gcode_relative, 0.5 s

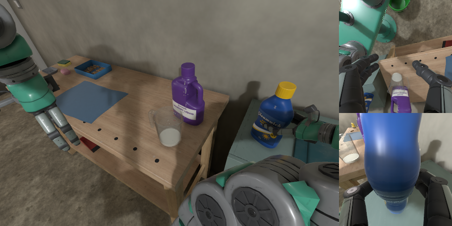R 303 -630 1011, 88 26 -40, 29 -96 2, 53, tips 0 -35 145, 12 36 147, -12 34 147. L 317 21 1203, -3 -2 -100, 91 41 -4, 74, tips 0 46 145, 12 -44 147, -12 -45 147. Camera -19 -160 1483, 73 -17 -67, -30 -95 -8

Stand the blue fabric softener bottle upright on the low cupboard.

T1 G91 G1 X0.0 Y0.0 Z0.0 A0.0 B0.0 C0.0 S62.4
T1 M100 (thumb) 0.0 -19.2 2.2
T1 M100 (index) 0.0 16.2 1.7
T1 M100 (middle) 0.0 17.1 2.5
T2 G91 G1 X0.0 Y0.0 Z0.0 A0.0 B0.0 C0.0 S73.9
